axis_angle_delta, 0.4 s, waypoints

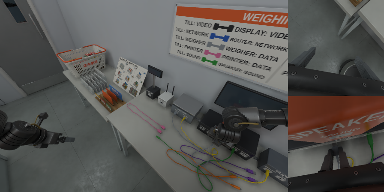R 446 -426 43, 29 -28 -91, -71 -71 0, 16. L 414 424 138, 41 -7 -91, -17 -98 0, 110. Base. Head 0 42. Camera 134 0 683, 74 0 -67, 0 -100 0

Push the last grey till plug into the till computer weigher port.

right position: 0.8 -0.8 0.0; rotation: 0.17 -0.76 0.63 0.1; gripper: 0.0
left position: 0.0 0.0 0.0; rotation: -0.10 0.07 -0.99 0.5
base: 0.0 0.0 0.0
